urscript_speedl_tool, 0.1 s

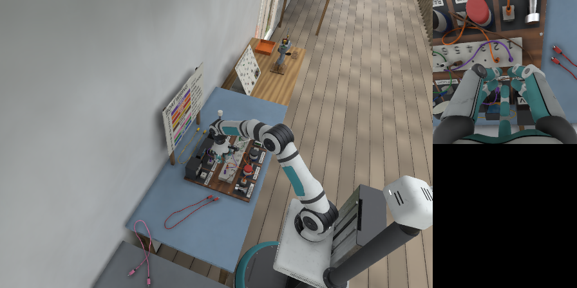R 92 1237 961, 17 98 -4, -97 16 -17, 27, tips 0 -21 147, 20 -7 147, 12 17 146, -13 18 147, -21 -7 147. Base. Camera 2196, 3 76 65, 100 -4 0

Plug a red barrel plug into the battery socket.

speedl(in_tool([0.211, 0.190, -0.023, 0.60, -0.18, -0.44]), a=5)
rq_move(211)
set_thumb([0.000, 0.000, 0.000])
set_index([0.000, 0.000, 0.000])
set_middle([0.000, 0.000, 0.000])
set_ring([0.000, 0.000, 0.000])
set_little([0.000, 0.000, 0.000])
set_base([0.000, 0.000, 0.00])
